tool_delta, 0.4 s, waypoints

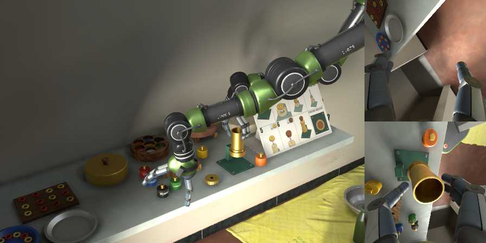R 198 902 1643, 18 96 -19, 65 -26 -72, 66, tips 0 -42 145, 12 40 146, -12 40 146. L -80 821 1141, -46 88 11, 86 48 -20, 126, tips 0 75 145, 12 -74 147, -12 -74 147. Base. Camera 1061, -2 45 89, 100 4 0

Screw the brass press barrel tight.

R499500499500521422501t500499500i500501500m500501500 L500500500500500500500 B500500500
